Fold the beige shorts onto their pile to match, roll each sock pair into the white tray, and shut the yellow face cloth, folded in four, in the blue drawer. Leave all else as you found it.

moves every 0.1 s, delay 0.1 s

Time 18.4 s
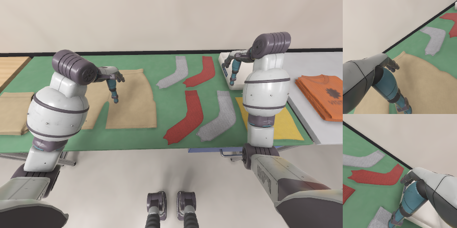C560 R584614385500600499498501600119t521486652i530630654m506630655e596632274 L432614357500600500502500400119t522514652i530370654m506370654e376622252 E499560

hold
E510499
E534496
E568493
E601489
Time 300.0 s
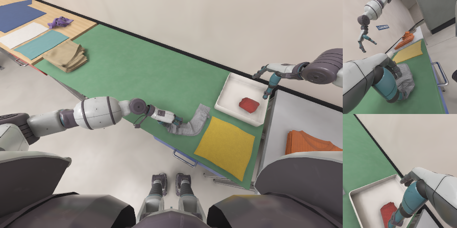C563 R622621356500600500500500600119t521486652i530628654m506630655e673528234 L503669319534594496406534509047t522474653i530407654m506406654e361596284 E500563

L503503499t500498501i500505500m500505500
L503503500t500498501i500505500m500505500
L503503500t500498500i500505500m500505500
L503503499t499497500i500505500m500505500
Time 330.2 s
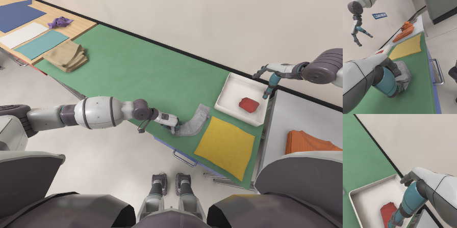C563 R622621356500600500500500600119t521486652i530628654m506630655e673528234 L503671315521598500402521502003t523449649i530426652m506426652e362592290 E500563

L499501500t501484494
L498501500t502480492i499517494m501507498
L498502500t502479492i499518494m501508498
L498501500t502478491
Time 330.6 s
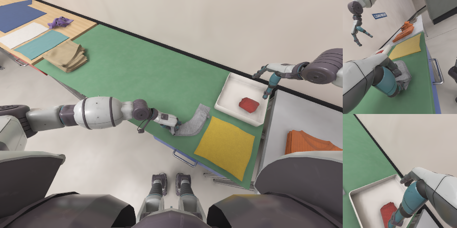C563 R622621356500600500500500600119t521486652i530628654m506630655e673528234 L503671315521598500402521502002t523449650i530427653m506428652e362591290 E500563

Li499519493m500508497
L499501500t502476490i499520492m500508497
hold
Lm500508497
L500501500i499521492m501509496
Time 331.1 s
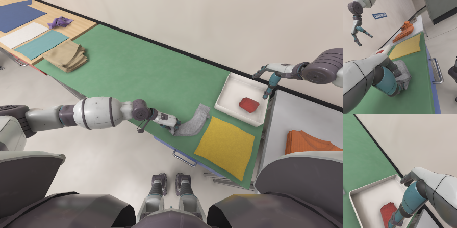C563 R622621356500600500500500600119t521486652i530628654m506630655e673528234 L502672315521598500402521502001t523449651i529427654m506430653e362591289 E500563

Lt502476489
Li499522492
Lt502475489
hold
Li500522491m500509496
Lt502474489
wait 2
Li501523491
hold
Lm500509496
Lt502473488
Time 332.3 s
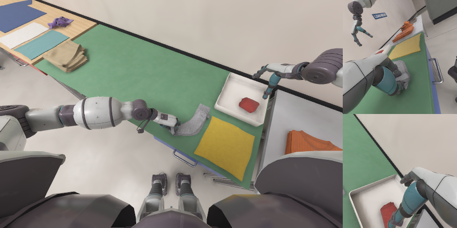C563 R622621356500600500500500600119t521486652i530628654m506630655e673528234 L502672315521598500402521502000t524449651i530427655m505431653e362591289 E500563

Lm501510496
hold
L501500499500500502500
L502497499500500505500
L504495500500500508500e508500512
L505494501500499509500e510500514
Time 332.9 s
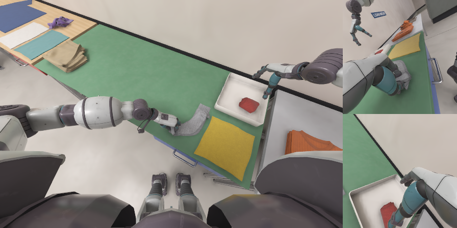C563 R622621356500600500500500600119t521486652i530628654m506630655e673528234 L503671315518598500402518502000t524450651i530427655m506431654e362591290 E500563

L506493501500499510500
L506492500500499511500i499523490
L506492500500499512500
L507493501501499512500
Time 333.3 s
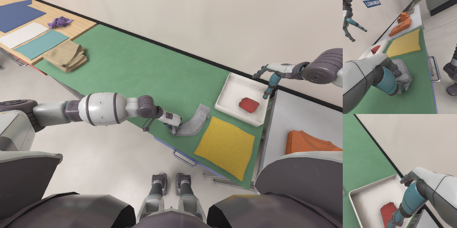C563 R622621356500600500500500600119t521486652i530628654m506630655e673528234 L504668315504600500400504501000t524450651i531427655m506431654e367592296 E500563

L508494501500499513500
L509495500500499514500
L510495501500499515500
L511496500500499516500
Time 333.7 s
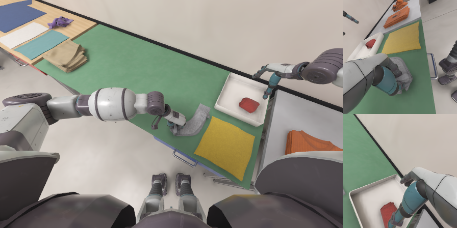C563 R622621356500600500500500600119t521486652i530628654m506630655e673528234 L506666315486599500401486499000t524450652i531428655m506432654e377593305 E500563

L512497500500499516500
L512497500500499516500
L511498501499499516500
L511499501499499516500
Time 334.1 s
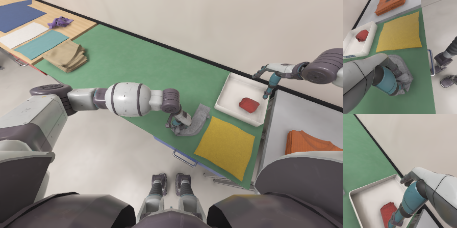C563 R622621356500600500500500600119t521486652i530628654m506630655e673528234 L510664315464593499407464498000t524450652i531428655m506432653e392594316 E500563

L512501501500499515500
L512501500500500514500
L511502500500500514500e540497518
L511503500500500513500e539497516
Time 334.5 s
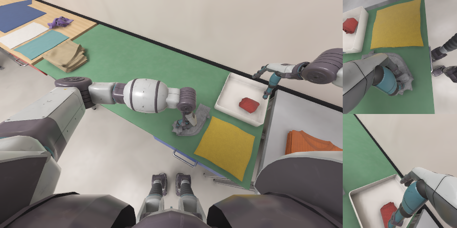C563 R622621356500600500500500600119t521486652i530628654m506630655e673528234 L514664315446584498416445497000t524450652i531428654m506432653e409594325 E500563

L511505500500500512500
L510506500499500512500
L509505501499500511500
L509505501500500510500
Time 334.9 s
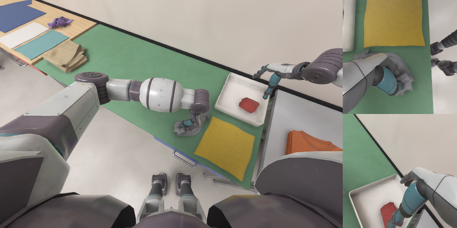C563 R622621356500600500500500600119t521486652i530628654m506630655e673528234 L517665315431572497428431497000t524450652i531428654m506433653e424593330 E500563

L508505500500500508500
L507505500500501507500
L505503500500501505500
Lt501472487
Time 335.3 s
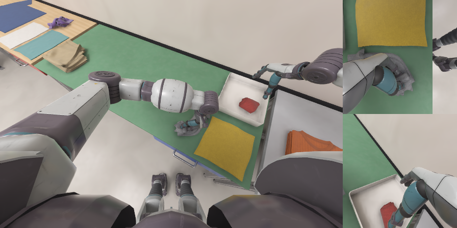C563 R622621356500600500500500600119t521486652i530628654m506630655e673528234 L520667315423563497437422498000t524450652i531428654m506433653e435594331 E500563

L500500500
hold
hold
hold
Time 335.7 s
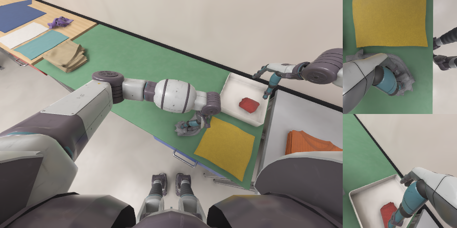C563 R622621356500600500500500600119t521486652i530628654m506630655e673528234 L521667315421562497438421498000t524450652i531428654m506433653e437594331 E500563

hold
hold
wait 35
L503500500
L506500500
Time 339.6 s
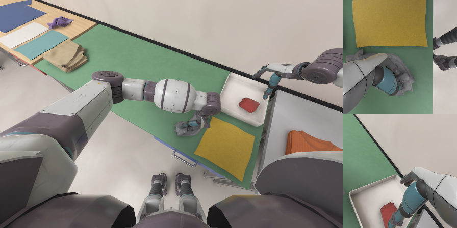C563 R622621356500600500500500600119t521486652i530628654m506630655e673528234 L521667315421562497438421498000t524450652i531428654m506433653e437594331 E500563

L508501500
L507501501i498522491
L505500501500500495500t500480492i498516494m500504498
L503498500500500490500t498496498i498505498m500497500
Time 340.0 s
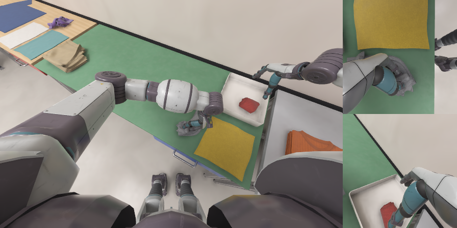C563 R622621356500600500500500600119t521486652i530628654m506630655e673528234 L524667315422562497438422498000t524450652i532429654m506433653e440595331 E500563

L502499500501500488500t497507501i498498500m499493501
L502499499501500488500t497507502i499500500m500495501
L502500500500499488500t498510502i499496500m500493501
L503500500500500488500t499505501i500497500m500497501
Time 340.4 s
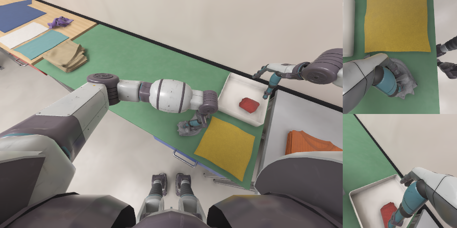C563 R622621356500600500500500600119t521486652i530628654m506630655e674528234 L526667315433574498426433497009t521456653i530427654m506427654e432596330 E500563

L503500500500500488500t500505500i500495500m500496500
L503499500501500488500t501500500i500499500m500499500e477501493
L502500500501500488500t501503500i500497500m500497500
L502500500500500488500t500501500i500499500m500499500
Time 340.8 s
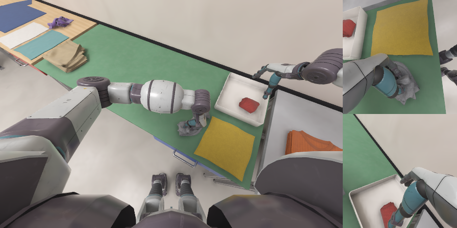C563 R622621356500600500500500600119t521486652i530628654m506630655e673528234 L527668316447585499415447497018t521461654i530423654m506423654e423597327 E500563

L502501499500500488500t500504500i500495500m500496500
L502500501500500487500t500501500i500499500m500499500
L502500500500500487500t500504500i500496500m500496500
L502501500500500488500t500501500i500499500m500499500
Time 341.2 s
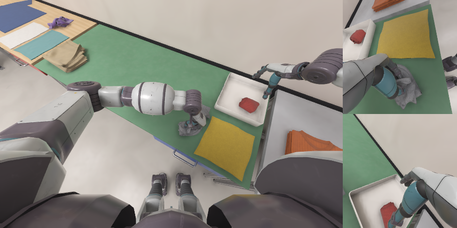C563 R622621356500600500500500600119t521486652i530628654m506630655e673528234 L529668316463593499407463497024t521464654i530420654m506420654e413599323 E500563

L503501500501500488500t500504500i500496500m500496500
L502500500501500488500t500501500i500499500m500499500
L501495500500499491500t500504500i500496500m500496500
L501489500500500493500t500505500i500495500m500495500
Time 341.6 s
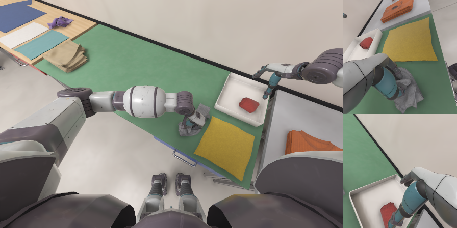C563 R622621356500600500500500600119t521486652i530628654m506630655e673528234 L531668316479598500402479497030t521467654i530417654m506417655e405602317 E500563

L502485500500500494500
L501484500500500494500t500501500i500500501m500501500
L500484500500499492500t500502500i500498500m500498500
L498486500501499491500t500503500i500497500m500497500
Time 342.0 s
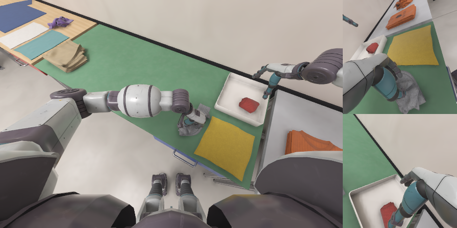C563 R622621356500600500500500600119t521486652i530628654m506630655e673528234 L532662316488599500401488496038t521471654i530413655m506413655e400601315 E500563

L496488500501498490500e478498488
L493490500501497489500
L491491500501497488500
L489493498501497487500
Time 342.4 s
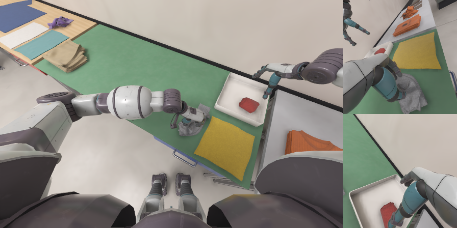C563 R622621356500600500500500600119t521486652i530628654m506630655e673528234 L530657316502600501400502493044t521474654i530410655m506410655e391601310 E500563

L486493499501497488500
L485495499501497488500
L485497500501497489500
L485499498500498490500
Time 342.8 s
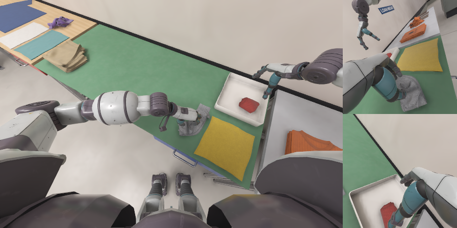C563 R622621356500600500500500600119t521486652i530628654m506630655e673528234 L526654316520598503403520489044t521474654i530410655m506410655e378601300 E500563

L486499499500498492500
L487500500501498493500
L492501500
hold
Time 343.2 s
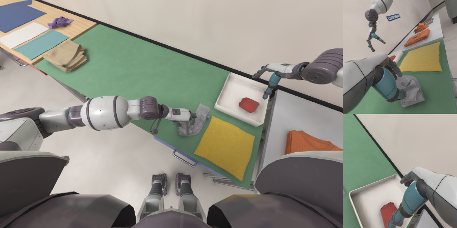C563 R622621356500600500500500600119t521486652i530628654m506630655e673528234 L520654316530595505406531487044t521474654i530410655m506410655e369599291 E500563

hold
hold
hold
L495500500500501498500t501498500i500502500m500502500
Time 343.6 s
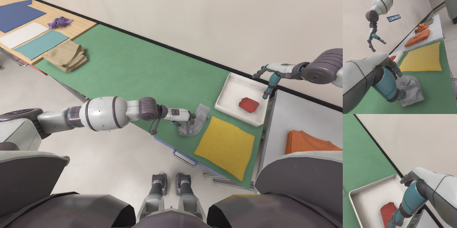C563 R622621356500600500500500600119t521486652i530628654m506630655e673528234 L520654315530595505406531487044t521474654i530410655m506410655e368599290 E500563

L490501499500501495500
L487502499500501494500i500502500
L487503498500502493500
L488504499501502492500
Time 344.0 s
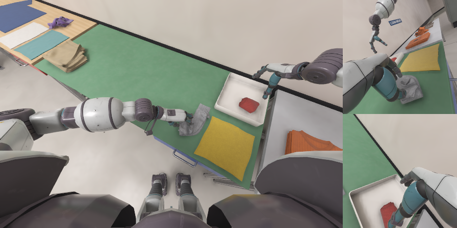C563 R622621356500600500500500600119t521486652i530628654m506630655e673528234 L517654315537593504408537488040t522472653i530412655m506412655e364596288 E500563

L489505500501502492500
L493505499500501493500
L495504501500501495500
L497504499500501496500e499483513
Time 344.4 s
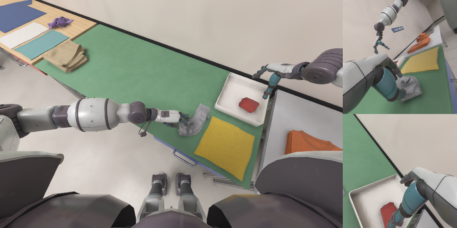C563 R622621356500600500500500600119t521486652i530628654m506630655e673528234 L513656315546588505412547491040t522472653i530412655m506412655e359588288 E500563

L497503500500501496500e499488509
L497504500500501496500e499497501
L499505501500501497500e498515486
L499504501501501496500e497530470
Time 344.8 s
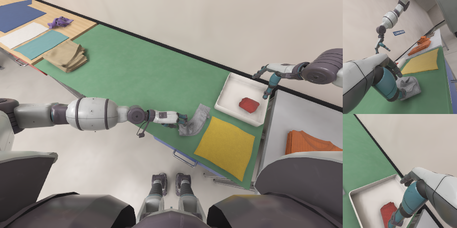C563 R622621356500600500500500600119t521486652i530628654m506630655e673528234 L512657315551586504415552492040t522472653i530412655m506412655e358583291 E500563

L498506498500501495500e498533465
L497504500501501495500e499527468
L498507500501501494500e502530467
L499511500501501493500e505536462
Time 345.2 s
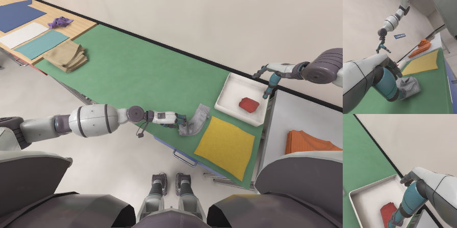C563 R622621357500600500500500600119t521486652i530628654m506630655e673528234 L512659315557582504418557494040t522472653i530412655m506412655e358595280 E500563

L500514500501501493500e508535465
L502513501501501494500e510527475
L505515500
L508516500t500499500i500501500m500501500
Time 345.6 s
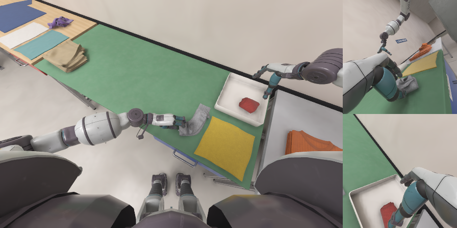C563 R622621356500600500500500600119t521486652i530628654m506630655e673528234 L512664315564577503423564496040t522472653i530412655m506412655e361608266 E500563

L508513500t500498500
L504508500t500492498i500505499m500503499
L502503500t500498500i500502500m500502500
L502502500t500497500i500505500m500505500
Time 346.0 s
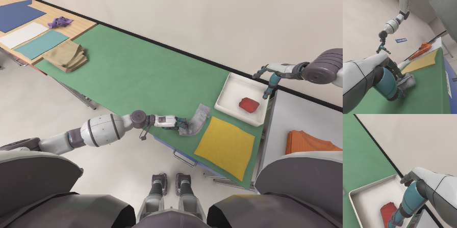C563 R622621356500600500500500600119t521486652i530628654m506630655e673528234 L514668315564577504423564496033t522467653i530415654m506414654e364612265 E500563

L501502500
L501502500t500497500i500505500m500505500
L501503500i500505500m500505500
L502503500t499498500i500505500m500505500
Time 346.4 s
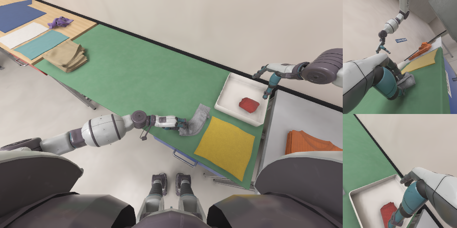C563 R622621356500600500500500600119t521486652i530628654m506630655e673528234 L515669315564577504423564496025t522464653i530420655m506419654e365613265 E500563

L501503501t499498501i500505500m500505500
L501503501i500505500m500505500
L501503500t500498501i500505500m500505500
L502503500t500497500i500505500m500505500
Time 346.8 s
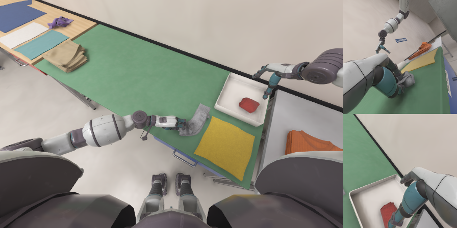C563 R622621356500600500500500600119t521486652i530628654m506630655e673528234 L515670315564577504423564496013t522459653i530426655m506425654e365614265 E500563

L502503500t500497500i500505500m500505500
L503502500t500497501i500506500m500505500
Li500506500m500505500
L502501500t499497500i500508499m500506499
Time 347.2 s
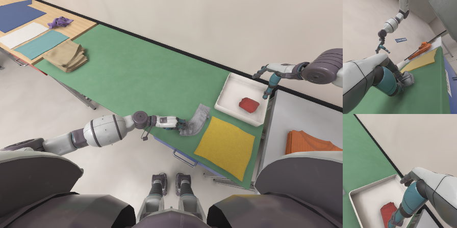C563 R622621356500600500500500600119t521486652i530628654m506630655e673528234 L516670315564577504423564496004t522454653i530430656m506431655e366614265 E500563

Lt499500499i500509498m500506499
Li500504498m500507499
Lt500495499i499507498m500503499
Lt501482495i499514495m501506497
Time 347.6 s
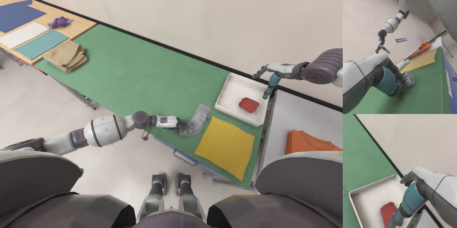C563 R622621356500600500500500600119t521486652i530628654m506630655e673528234 L516670315564577504423564496002t522456653i530433656m505435656e366614266 E500563

Lt503470489i498522491m501509494
Lt504464485i498527488m501512493
hold
Lt506465485
